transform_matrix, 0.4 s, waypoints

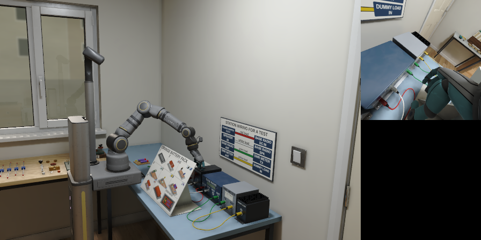R 455 -287 184, 18 25 -95, -1 -97 -25, 29, tips 13 10 91, 13 68 92, 5 36 62. Base. Camera -392 -1674 760, 45 87 -18, 89 -46 2
matrix: 0.984 -0.008 0.180 0.455 -0.054 -0.967 0.249 -0.287 0.172 -0.254 -0.952 0.184; gripper: 0.029; thumb: 0.013 0.010 0.091; index: 0.013 0.068 0.092; middle: 0.005 0.036 0.062
base: 0.000 0.000 0.000

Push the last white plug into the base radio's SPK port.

matrix: 0.984 -0.009 0.178 0.454 -0.054 -0.966 0.252 -0.286 0.170 -0.257 -0.951 0.193; middle: 0.005 0.037 0.062
